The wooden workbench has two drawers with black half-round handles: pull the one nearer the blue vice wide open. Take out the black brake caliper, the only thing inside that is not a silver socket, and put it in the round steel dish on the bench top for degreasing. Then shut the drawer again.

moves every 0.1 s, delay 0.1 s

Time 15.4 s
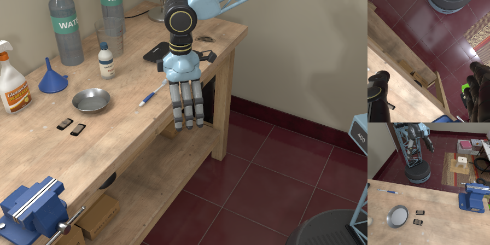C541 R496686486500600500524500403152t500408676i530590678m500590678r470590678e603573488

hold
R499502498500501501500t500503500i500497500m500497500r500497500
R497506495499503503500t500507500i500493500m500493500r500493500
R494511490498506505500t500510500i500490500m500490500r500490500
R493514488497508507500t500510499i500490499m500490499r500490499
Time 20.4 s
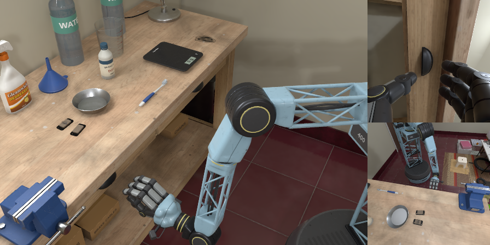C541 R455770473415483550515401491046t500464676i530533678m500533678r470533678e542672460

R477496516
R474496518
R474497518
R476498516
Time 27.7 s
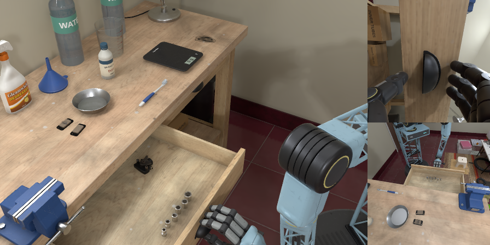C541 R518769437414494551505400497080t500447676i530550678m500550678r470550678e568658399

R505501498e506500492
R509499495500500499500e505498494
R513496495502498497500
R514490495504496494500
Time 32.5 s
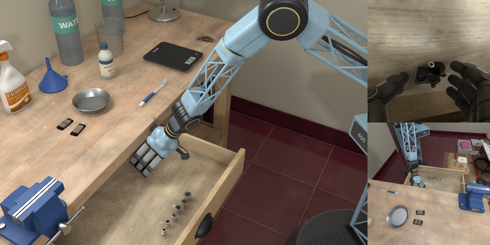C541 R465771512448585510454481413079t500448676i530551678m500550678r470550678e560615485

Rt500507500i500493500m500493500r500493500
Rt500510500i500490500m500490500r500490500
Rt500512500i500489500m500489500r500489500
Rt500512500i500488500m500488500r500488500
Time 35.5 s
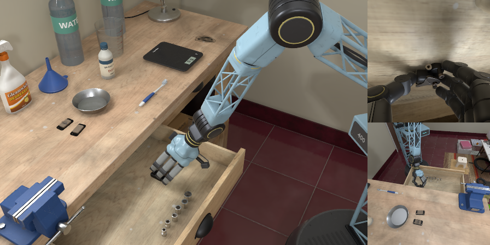C541 R481771502447584508455480413047t500464676i530534678m500534679r470527677e562610468

Rt500499500i500501500m500501500r500502500
Rt500498500i500501500m500501500
Rt500496500i500504500m500503500r500504500
Rt500491500i500508500m500507499r500509500
Rt500486500i500510500m500509500r500515501
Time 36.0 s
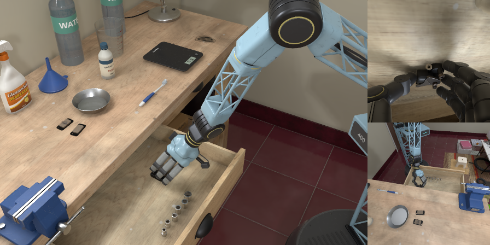C541 R481771501447584508455480413050t500462675i530537678m500536679r470530677e562610468

R501501500t500481500i500510500m500511500r500516501
Rt500479500i500509500m500510500r500514501
Rt500480500r500509500
Rt500483500
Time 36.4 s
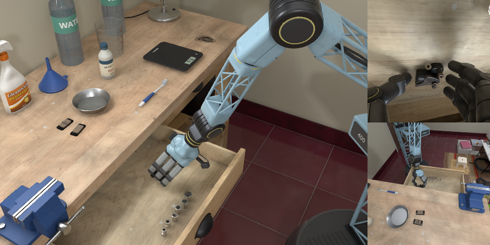C541 R481771501447584509455481413076t500449675i530549678m500548678r470547678e563609467

hold
hold
hold
Rt500493500
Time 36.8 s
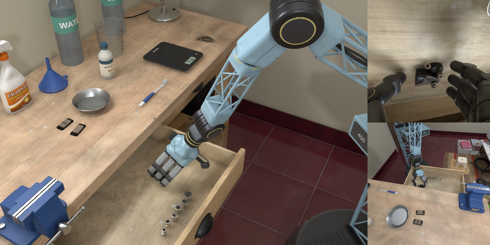C541 R481770501447584509455481413085t500441675i530550678m500550678r470550678e563609467

R501503501t500494500
Rt500495500
R501501501t500496501
R501500501t500497501
R501497501498501497500t500499501
R500494501497502494500
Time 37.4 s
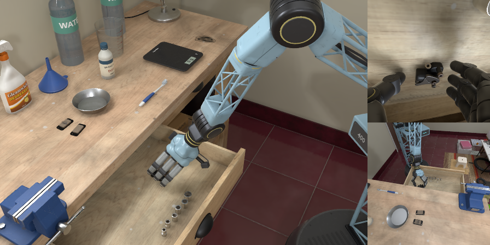C541 R482770501449586509454482413087t500440676i530550678m500550678r470550678e563608469

R498492501497503492500t500504500
R498493500497503491500t500507500
R497494500497503490500t500507500
R496495501497503489500
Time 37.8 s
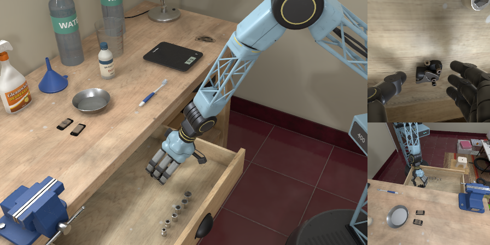C541 R481768501460591508448485416082t500444676i530550678m500550678r470550678e567605487

R495496501497503488500e504508552
R495497500496504487500e501514545
R494497500495505485500e498519539
R495498500495505484500
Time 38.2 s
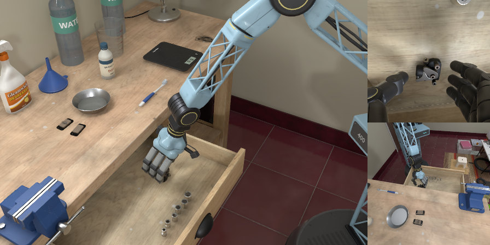C541 R479766502479598506440492420080t500447676i530550678m500550678r470550678e567610505

R495498499495504485500
R496499499496503488500
R496499500497503490500
R498500500498502493500
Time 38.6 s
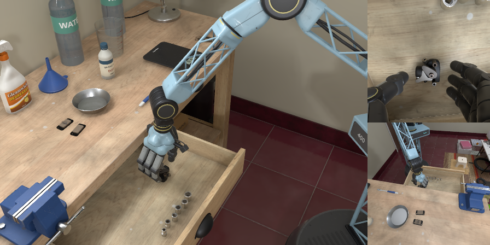C541 R478766501497600501435499424080t500447676i530550678m500550678r470550678e564618512

R499500500
hold
hold
hold
R500505500t500503500i500497500m500497500r500497500
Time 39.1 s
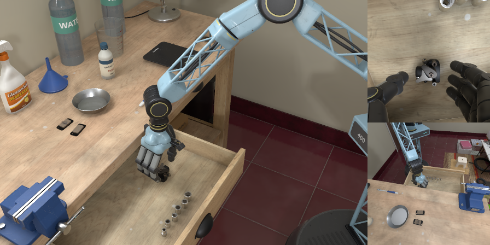C541 R478766501500600500435500424080t500447676i530550678m500550678r470550678e563620512

R499510500t500505500i500495500m500496500r500495500
R499515500m500496500
R499516501t500502500i500499500m500499500r500499500
R500513501t500510498i500495499m500495499r500495499
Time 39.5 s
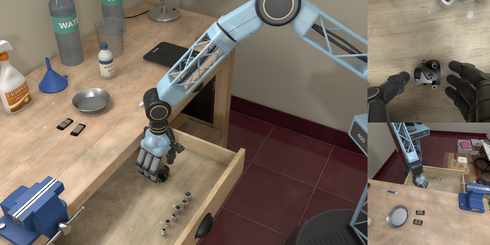C541 R477770501500600500435500424073t500450676i530546678m500547678r470546678e561623512

R500509500t500501500i500499500m500499500r500499500
hold
Rt500497500
Rt500499500
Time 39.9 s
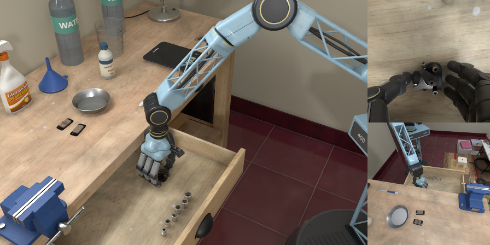C541 R477773502500600500435500424069t500453676i530545678m500545678r470545678e561625512

Rt500502500i500498500m500498500r500498500
Rt500505500i500495500m500495500r500495500
hold
Rt500505500i500495500m500495500r500495500
Rt500505500i500495500m500495500r500495500
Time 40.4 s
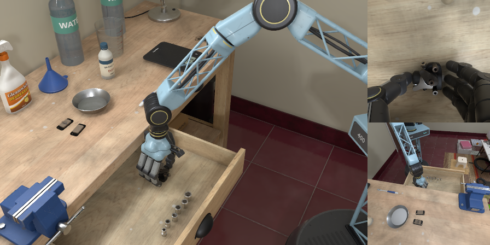C541 R477773502500600500435499424061t500456676i530541678m500541678r470541678e561625512

Rt500500499i500495500m500495500r500495500
Rt500499500i500495500m500495500r500495500
Ri500495500m500495500r500500499
Ri500495500m500499500r500501500
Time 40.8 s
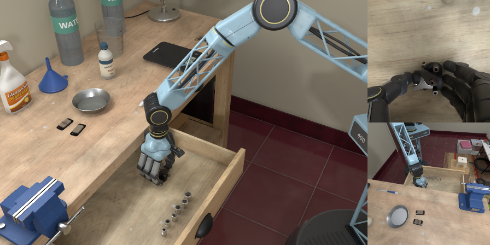C541 R477773501500600500435499424057t500456676i530535678m500537678r470537678e561625512

Ri500494500
Ri500495500
Rt500505499i500498499m500497499r500498500
Rt500515497i500494498m500492498r500492499
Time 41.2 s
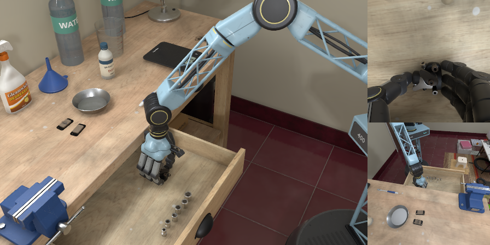C541 R477773501500600500435500424057t500456676i530531678m500536678r470538678e561625512

Rt500525494i500489497m500487497r500487498
Rt500527493i500487496m500486497r500487497
Rt500527493i500485496m500484497r500486497
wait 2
R500495500i500485496
R500488500
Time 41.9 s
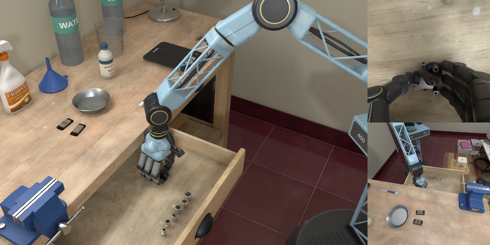C541 R477773502500600500435499424053t500459675i530531678m500535678r470536678e561624512

R500480500
R500475500
R500469501500499501500
R501463501500499502500
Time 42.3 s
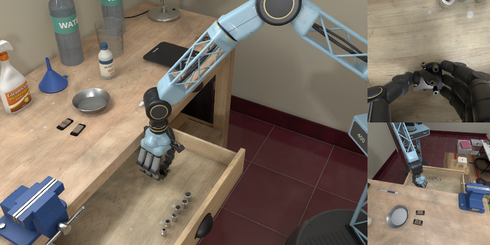C541 R477765502499600500435499424053t500459675i530531678m500535678r470536678e564618512

R500456503500498503500
R500451505499498503500e522473507
R497449509499497503500e523475509
R493450513500497503500e520479509
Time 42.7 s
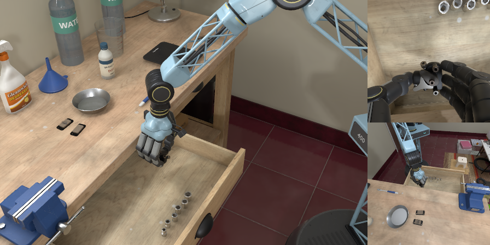C541 R477746503495600499437496422053t500459675i530531678m500535678r470536678e574606514

R484456517499497502500e513489509
R476463523499498502500e504501511
R467474527499499501500e494514512
R462482529499499500500e485524510
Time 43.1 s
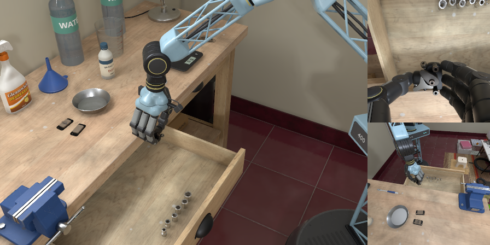C541 R470729511491600498441493420053t500459675i530531678m500535678r470536678e576605518

R459488529e479531507
R458491529e478536505
R458492529501501502500
R458492530502501503500
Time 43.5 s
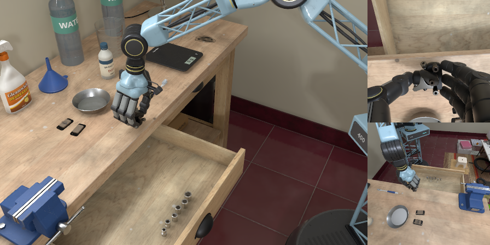C541 R453723524492600497441493419053t500459675i530531678m500535678r470535678e567620521

R459492531502501504500
R460492530502501506500
R460493530503502508500
R460492531504502510500
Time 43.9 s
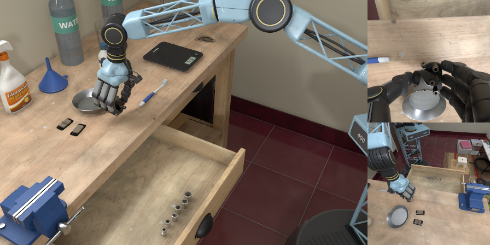C541 R435720537486599499440491420053t500459675i530531678m500535678r470535678e557638519

R462495528505502511500
R465498526505503511500
R471502521505503510500
R476507517504503509500
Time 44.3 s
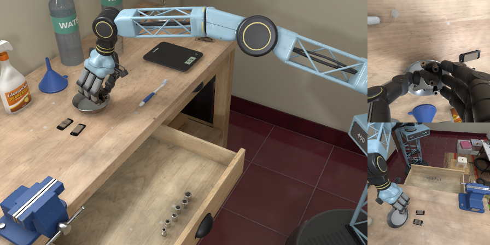C541 R420718549473596505439487422053t500459675i530531678m500535678r470535678e551655515

R483509512504503507500
R488510506503502505500
R493506502502501503500
hold
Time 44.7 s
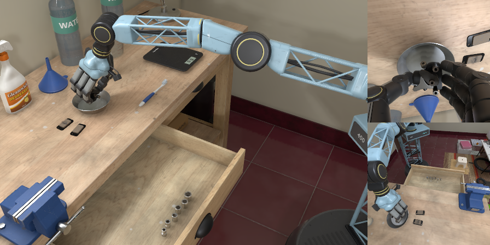C541 R414722553466593510438485423053t500459675i530531678m500535678r470535678e549661514

hold
hold
hold
R499501501
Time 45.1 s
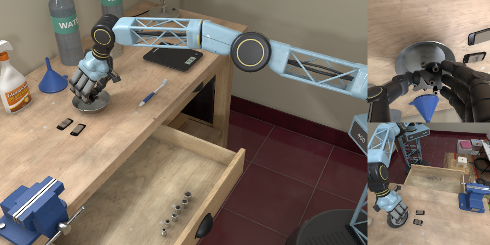C541 R414723553465593511438485423053t500459675i530531678m500535678r470535678e549660515

R499503502501500501500
R498505502
R499502502
R499505500500500501500
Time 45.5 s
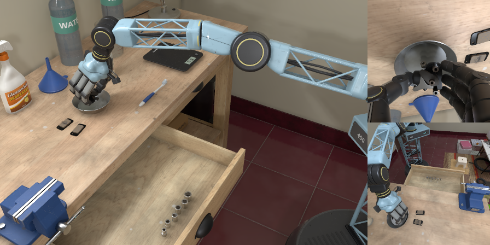C541 R413724554464593512438486423053t500459675i530531678m500535678r470535678e549662514

R499505501
R500503503
R499506500500500501500
R499506499
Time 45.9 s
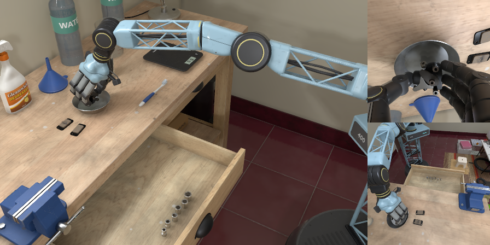C541 R413727555463592512438485423053t500459675i530531678m500535678r470535678e550661516

R501503501
R500505500
R500505500
R501503500
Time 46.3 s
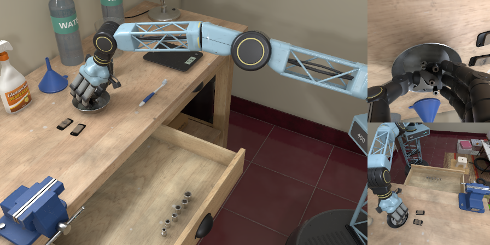C541 R412729555463592512438485423053t500459675i530531678m500535678r470535678e550661516

R501503500
R500505500
R500499500
hold
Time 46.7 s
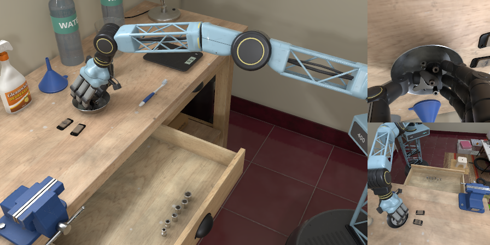C541 R412730555463592512438485423053t500459675i530531678m500535678r470536678e550661516

hold
hold
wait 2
Rt500525493r500487497
R500500500t500512498i500493499m500492499r500494499
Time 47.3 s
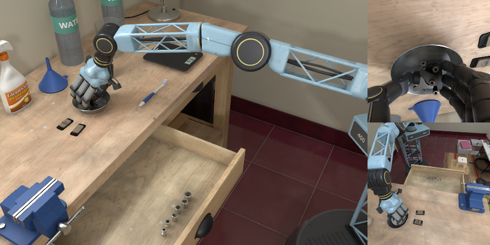C541 R412730555463592512438485423053t500459675i530531678m500535678r470535678e550661516

Rt500499500i500500501m500500501r500500501
Ri500501500m500501500r500501500
hold
Rt500500499i500501499m500501499r500501499
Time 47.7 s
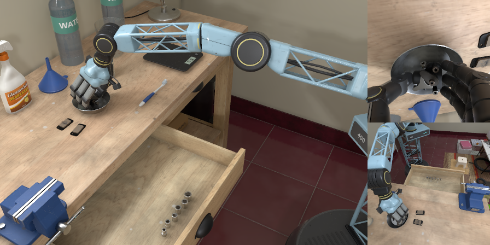C541 R412730555463592512438485423057t500457676i530533678m500537679r470537678e550661516

Rt500499500i500501500m500501500r500501500
Rt500495500i500506500m500506500r500506500
Rt500492500i500511500m500508500r500508500
Rt500494500i500511500
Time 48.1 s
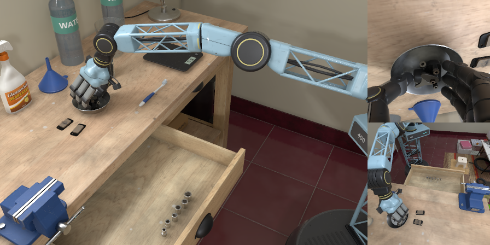C541 R412730555463592512438485423064t500454675i530538678m500541678r470542678e550661516

Rt500498500
Ri500505500
Rt500499501
Ri500505500
R500499499t500498501
Ri500505500
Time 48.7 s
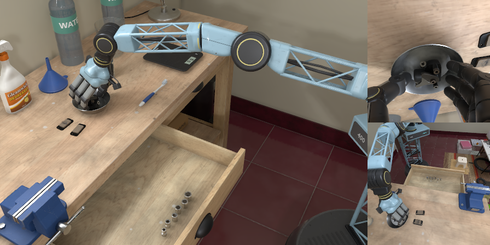C541 R413730555463592512438485423069t500453676i530544678m500545678r470545678e550661516

R500498500t500497500
R500497500i500505500
R500496500
R500493500
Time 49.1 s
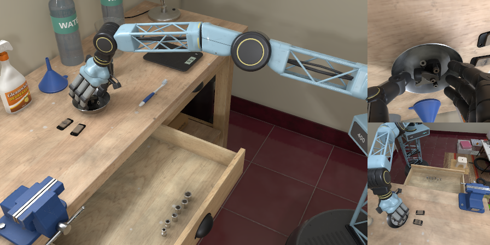C541 R412729555463592512438485423070t500451676i530546678m500545678r470545678e550661516

R500491500t500499500
R500488500t500501500i500499500
R501485500t500502500i500497500
R503484495499501500500
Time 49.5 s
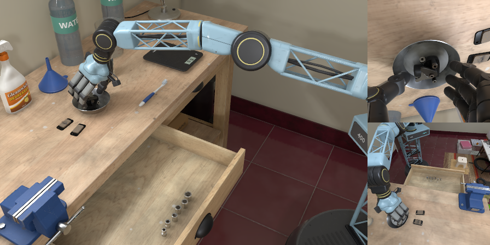C541 R412725555463592512438485423071t500451676i530548678m500545678r470545678e550659516

R507484487497503499500t500501500i500499500m500499500
R513487478496505499500t500503500i500497500m500496500r500496500
R518493472495507499500t500507500i500494500m500493500r500493500
R522498468495508499500t500510500i500491500m500490500r500490500
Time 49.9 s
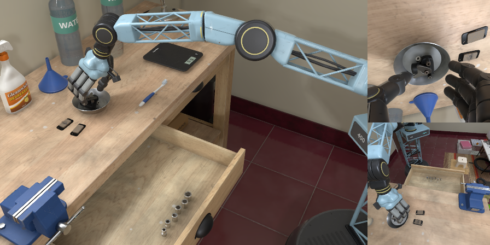C541 R416720548464593510434482427067t500453676i530545678m500543678r470543678e555642517

R525502461494509498500t500511500i500489500m500489500r500489500
R528504456494510498500t500512500i500488500m500488500r500488500
R530505456494510499500t500512500i500488500m500488500r500488500
R531507457494510499500t500513500i500488500m500489500r500488500
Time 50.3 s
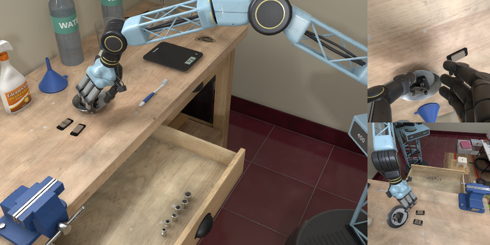C541 R427721532466594508424478439042t500465676i530533678m500530678r470530678e562623513

R531508457495510499500t500507500i500490500m500495500r500495500
R532509457496510499500t500506500i500495500m500496500r500496500e514469483
R533509457496509500500t500502499i500499500r500499500
R534510461497509500500t500508498i500498499m500495499r500495499
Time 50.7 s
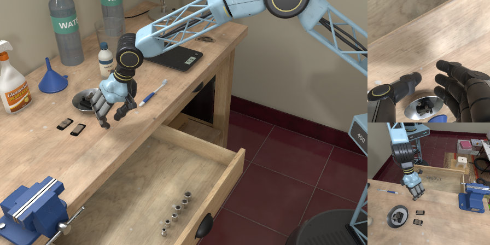C541 R440724513467594506416474453024t500475676i530522678m500522678r470522678e568609506

R535509461499509501500t500502500i500498500m500499500r500499500
R536509460500509502500t500505498i500497499m500497499r500498499
R538510462501508502500t500499500i500499500m500501500r500501500
R538509466502508502500
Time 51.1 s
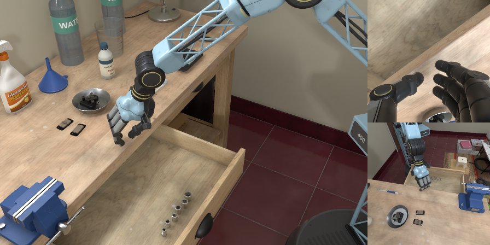C541 R455729497465593509411470465017t500479675i530520677m500519678r470520677e574597491

R536508468502507503500r500501501e515480460
R534507470502507503500t500499501
R531506475502506503500
R529504475501506502500
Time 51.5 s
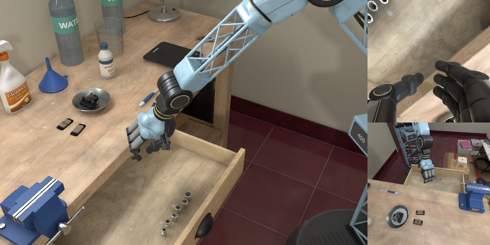C541 R469732484461591515410466473019t500477675i530520678m500520678r470521678e581589473

R529504476501506502500
R528504477501506502500
R527504476500506502500
R527503476500506502500
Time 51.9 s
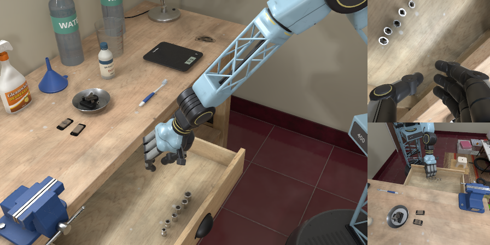C541 R481734474460589519409463481019t500477676i530520678m500520678r470521678e587585456

R527503477499506502500
R527504476499507502500
R526504477499507502500
R526504476499506503500
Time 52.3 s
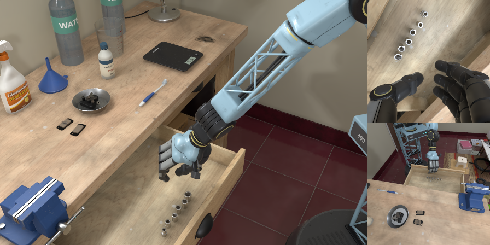C541 R493735464458588521409459490019t500477676i530520678m500520678r470521678e594583440

R527504477499507503500
R527505477498507503500
R526506477498507503500
R525508478498507503500
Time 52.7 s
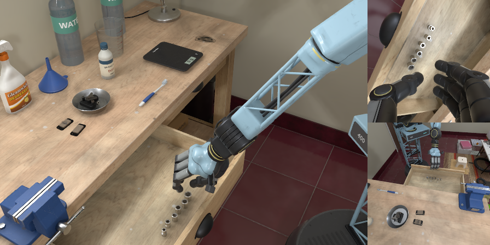C541 R504737454456587523411455500019t500477676i530520678m500520678r470521678e603584424

R525508477498507503500
R525510478498507504500
R525513479498507505500
R524514479498508505500
